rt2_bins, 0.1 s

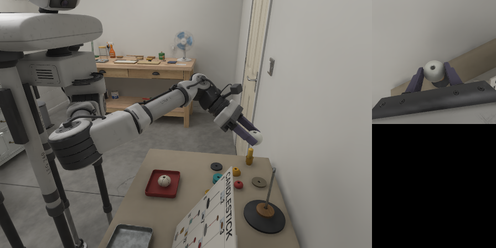R 816 -101 299, 79 -23 -57, -28 -96 1, 50. Base. Camera 695 -685 617, -13 89 -44, 99 14 0

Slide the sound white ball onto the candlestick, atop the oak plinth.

0 129 128 123 128 128 128 161 128 128 128
